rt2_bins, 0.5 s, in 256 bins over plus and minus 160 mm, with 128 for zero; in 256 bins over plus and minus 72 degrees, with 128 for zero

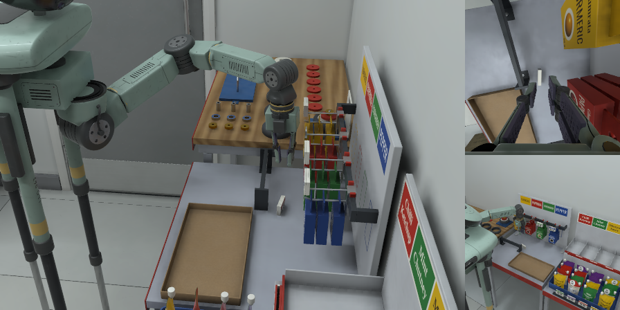R 761 70 172, 9 0 -100, 98 -18 9, 22. Base. Camera 767 -1146 918, -11 85 -52, 99 12 0

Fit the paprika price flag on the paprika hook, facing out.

0 129 121 66 129 127 126 209 128 128 128
